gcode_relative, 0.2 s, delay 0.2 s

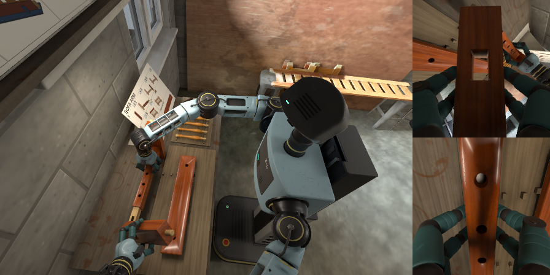R 592 -45 893, 0 2 -100, -100 1 0, 25, tips 18 -20 130, 19 21 131, -19 21 131, -19 -20 130. L 518 256 1011, 0 -75 -67, 59 -54 60, 53, tips 19 33 130, 19 -36 131, -19 -36 131, -19 34 131. Base. Camera 323 381 1742, 2 -60 -80, -99 -10 5

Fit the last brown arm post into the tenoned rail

T1 G91 G1 X-0.1 Y-0.2 Z0.6 A0.2 B-0.1 C-0.1 S10.5
T2 G91 G1 X19.3 Y6.8 Z-20.0 A-0.5 B11.5 C9.3 S38.2
